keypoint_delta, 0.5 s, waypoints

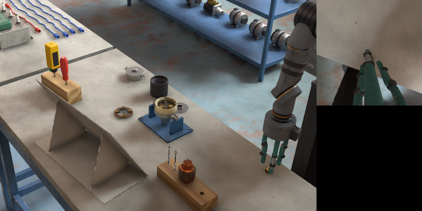R 416 1103 1245, 0 100 0, -94 0 -33, 46. Base. Camera 1953, 1 57 82, 100 -2 0

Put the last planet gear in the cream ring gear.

R499529500500500499499500500
